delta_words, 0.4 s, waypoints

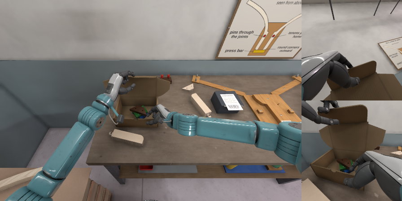R -11 524 354, -68 73 4, 5 0 100, 16, tips 15 25 124, 15 68 125, 7 44 74. L -77 358 439, 57 40 72, 0 87 -48, 15, tips 15 -25 124, 16 -68 125, 6 -44 76. Base. Head 0 48. Camera 1382, 0 74 67, 100 0 0

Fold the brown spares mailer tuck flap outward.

R right 20 up 45 away 12 cw 1 tipleft 1 close 1t500500500i500500500m500500500 L left 54 up 10 near 15 tipnear 12 tipright 3 close 1t500500500i499501500m500500499 B500500500
